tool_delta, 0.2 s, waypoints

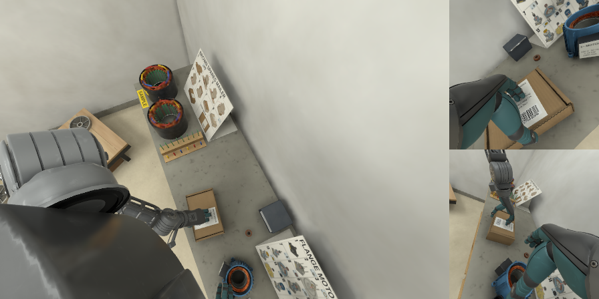R -14 788 -260, 1 100 8, 9 -8 99, 96, tips 15 -12 123, 21 106 124, 4 106 126, -13 107 122. L -128 939 12, -11 99 -3, -96 -11 -24, 74, tips 15 -4 125, 21 -93 125, 4 -94 125, -12 -90 122. Base. Head 55 69. Camera 1028, 0 93 36, 100 0 0

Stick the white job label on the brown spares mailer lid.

R500500500t500500500i500500500m500500500r500500500 L497532494497501496497t500500500i500503500m500503500r500500500 B500500500
